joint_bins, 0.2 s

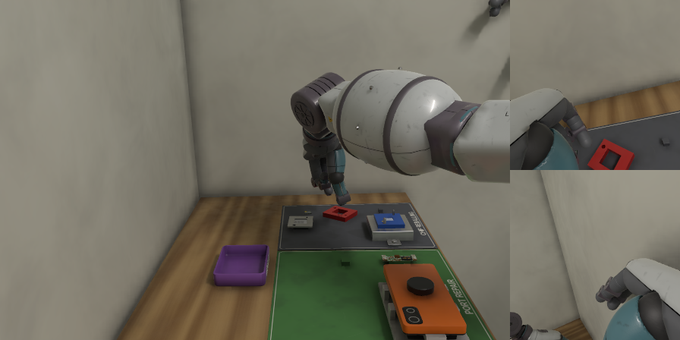R joints 51 14 7 126 47 -91 41, 679 -157 399, 25 73 -64, 96 -10 26, 119, tips 21 -14 152, 30 130 154, 6 130 155. L joints 79 20 -45 49 69 -64 -20, 941 146 51, -13 -13 -98, -81 58 3, 33, tips 24 -21 139, 23 -95 140, 9 -54 92. Torso joints 512. Camera 402 949 397, 66 -70 -28, -74 -67 -6

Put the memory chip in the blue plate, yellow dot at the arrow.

128 128 128 128 128 128 128 255 128 128 128 128 128 128 128 128 128 136 118 123 109 108 145 141 71 128 128 128 128 128 128 128 128 128 128
